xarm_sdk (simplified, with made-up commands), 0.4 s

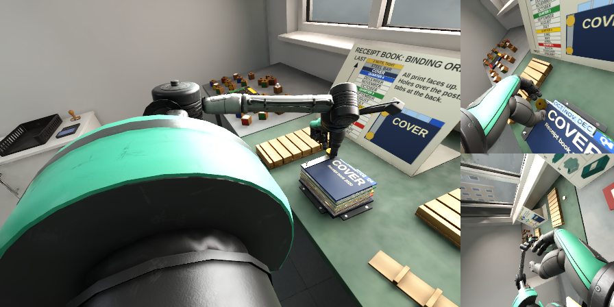R 423 -122 1137, -28 93 25, 70 38 -60, 19, tips 15 30 124, 24 64 125, 6 64 125, -10 40 66, -22 39 59. L 466 486 841, 0 0 -100, -44 -90 0, 30, tips 15 -24 124, 23 -70 125, 6 -70 126, -10 -41 66, -21 -39 59. Base. Head 73 34. Camera 111 84 1249, 13 79 -60, 94 -30 -18
right.set_servo_cartesian([423.3, -122.3, 1136.8, -67.5, -49.3, -0.4])
right.set_gripper_position(171)
right.move_thumb(14.8, 29.9, 123.8)
right.move_index(23.9, 64.2, 125.4)
right.move_middle(6.1, 64.3, 125.0)
right.move_ring(-9.7, 40.4, 65.8)
right.move_little(-21.6, 38.7, 59.4)
left.set_servo_cartesian([465.6, 485.8, 841.1, 179.9, 0.0, -25.8])
left.set_gripper_position(269)
left.move_thumb(15.3, -24.2, 124.1)
left.move_index(23.2, -69.7, 125.3)
left.move_middle(6.2, -69.6, 125.5)
left.move_ring(-9.7, -40.6, 65.5)
left.move_little(-21.2, -39.3, 59.1)
base.move(0.0, 0.0, 0.0)
head.move(72.7, 34.0)

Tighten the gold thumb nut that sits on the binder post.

right.set_servo_cartesian([423.4, -122.0, 1136.8, -67.5, -49.3, -0.4])
right.set_gripper_position(168)
right.move_thumb(15.0, 30.2, 123.9)
right.move_index(23.8, 64.0, 125.4)
right.move_middle(6.1, 64.1, 125.0)
right.move_little(-21.3, 38.7, 59.3)
left.set_servo_cartesian([465.8, 482.9, 840.6, 179.9, 0.5, -12.3])
left.set_gripper_position(165)
left.move_thumb(15.4, -30.4, 124.1)
left.move_index(24.0, -62.6, 125.4)
left.move_middle(6.2, -63.6, 125.5)
left.move_little(-21.0, -39.4, 59.1)
base.move(-0.1, -0.1, 0.0)
head.move(72.5, 34.1)
